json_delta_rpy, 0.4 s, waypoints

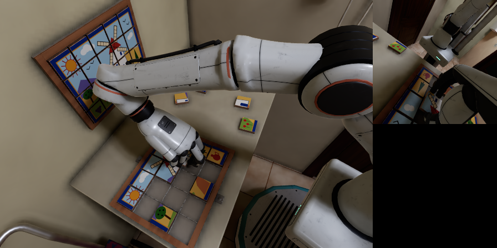R 538 234 892, 0 0 -100, -96 -26 0, 50, tips 21 32 176, 33 104 177, 9 102 178, -14 61 80, -31 60 73. Base. Camera 291 413 1437, 46 -39 -79, -72 -69 -8

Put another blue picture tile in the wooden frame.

{"arm": {"position": {"x": 1.5, "y": 2.9, "z": -10.6}, "rotation": {"roll": -0.1, "pitch": -0.6, "yaw": 2.8}, "grip": 0.26, "thumb": {"thumb_x": 0.0, "thumb_y": 8.0, "thumb_z": -1.0}, "index": {"index_x": 0.0, "index_y": -2.5, "index_z": 0.0}, "middle": {"middle_x": 0.0, "middle_y": -5.5, "middle_z": -1.0}, "ring": {"ring_x": -0.2, "ring_y": 0.4, "ring_z": -0.3}, "little": {"little_x": 0.8, "little_y": -0.5, "little_z": 0.3}}, "base": {"forward": -0.2, "left": -0.3, "turn_left": 0.0}}
